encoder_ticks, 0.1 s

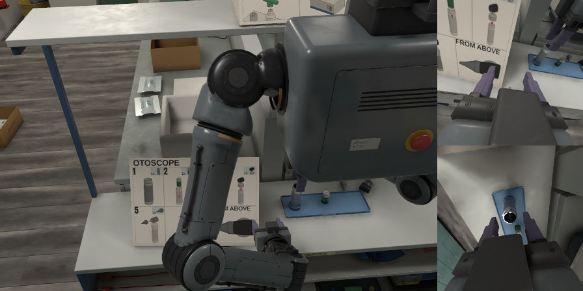R joints 2 0 -33 87 -24 -88 -32, 356 -13 129, 0 0 -100, 100 -1 0, 55. L joints -38 21 -56 94 59 9 18, 171 133 142, 90 -1 -44, -1 -100 0, 63. Torso joints 678. Base. Camera -581 321 1077, 78 -5 -63, -8 -100 -2
2066,2051,1674,3035,1774,1051,1681,55,1617,2293,1410,3118,2724,2150,2256,63,678,0,0,2048

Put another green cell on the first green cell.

2064,2053,1677,3038,1772,1051,1680,55,1617,2292,1410,3118,2725,2150,2256,63,678,0,0,2048
